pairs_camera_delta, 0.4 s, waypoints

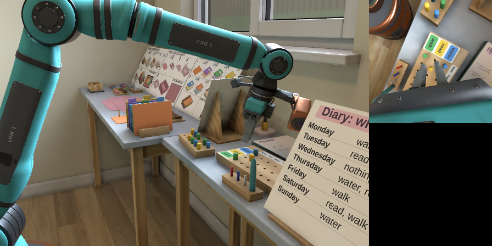R 180 39 950, -23 90 38, 43 -26 87, 21. Camera 404, -2 -96 -28

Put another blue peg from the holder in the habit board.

position x=-99 y=-23 z=+90 rotation rx=+0.3 ry=+1.5 rz=+0.6
